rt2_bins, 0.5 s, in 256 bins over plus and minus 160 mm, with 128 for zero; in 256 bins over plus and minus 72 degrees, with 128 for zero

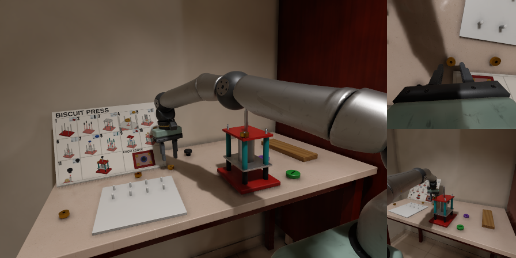R 742 205 59, -1 0 -100, -16 99 0, 40. Base. Camera -114 386 387, 92 -31 -24, -34 -94 -6

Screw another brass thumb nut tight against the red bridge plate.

0 129 129 116 128 128 129 162 128 128 128
